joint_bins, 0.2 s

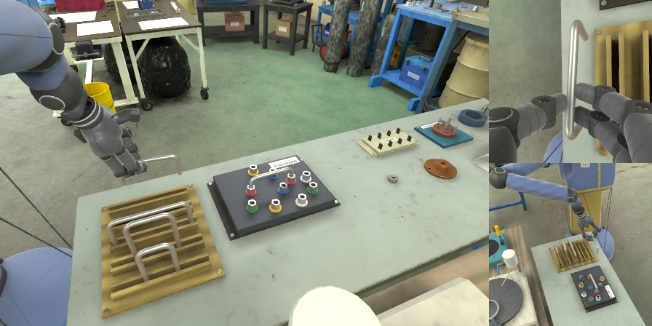R joints 105 46 -117 133 -49 -14 -102, 606 -97 119, 23 35 -91, 8 -94 -34, 4, tips 0 -14 176, 15 13 178, -15 12 178. Torso joints 625. Camera 759 -699 562, 15 76 -63, 98 -20 -1

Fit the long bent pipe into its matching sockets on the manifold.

132 124 129 124 122 123 155 0 128 128 128 128 128 128 128 128 128 128
